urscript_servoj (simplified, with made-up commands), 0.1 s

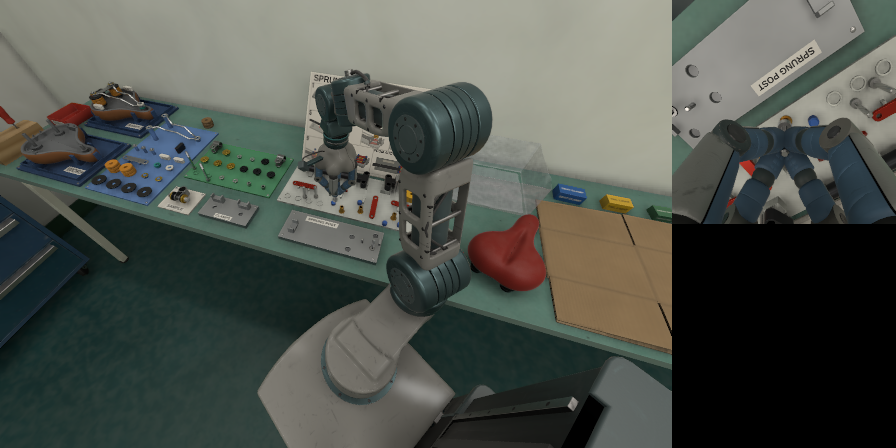R joints 86 -74 10 105 0 64 36, 422 -240 911, 1 0 -100, 67 -74 1, 2, tips 0 -10 157, 11 0 157, 0 11 158, -10 0 158. Torso joints 500. Camera -3 115 1465, 47 -39 -79, -64 -77 0
servoj([1.5075, -1.2962, 0.1796, 1.8360, -0.0047, 1.1157, 0.6251])
rq_move(252)
set_thumb([0.000, -0.010, 0.157])
set_index([0.011, 0.000, 0.157])
set_middle([0.000, 0.011, 0.158])
set_ring([-0.010, 0.000, 0.158])
set_torso([0.500])

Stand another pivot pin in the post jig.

servoj([1.6007, -1.3262, 0.0844, 1.9690, -0.0071, 1.0855, 0.5637])
rq_move(255)
set_thumb([0.000, 0.001, 0.151])
set_index([-0.004, 0.000, 0.148])
set_middle([0.000, -0.007, 0.148])
set_ring([0.007, 0.000, 0.148])
